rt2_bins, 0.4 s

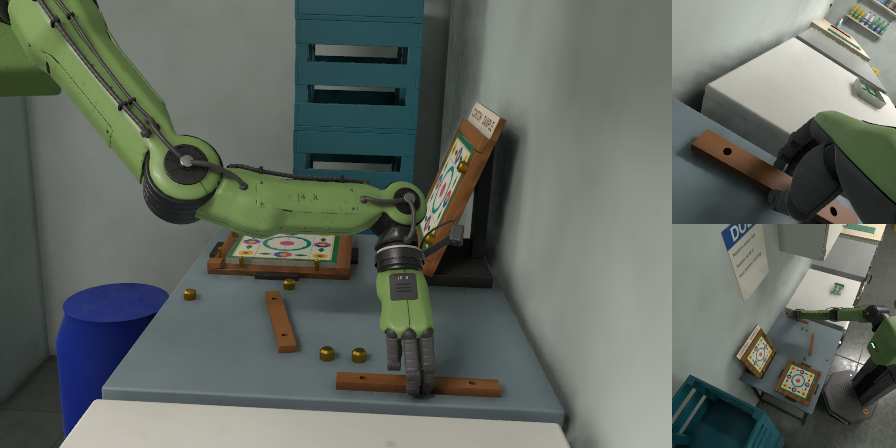R 407 -596 855, 7 -6 -100, -61 -80 1, 19, tips 15 29 124, 24 64 125, 6 64 125, -10 40 64. Base. Camera -142 -1175 1283, 56 78 -27, 82 -57 3

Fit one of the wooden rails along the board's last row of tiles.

0 128 128 140 126 129 128 244 128 128 128 128 126 128 128 127 128 128 128 125 128 128 128
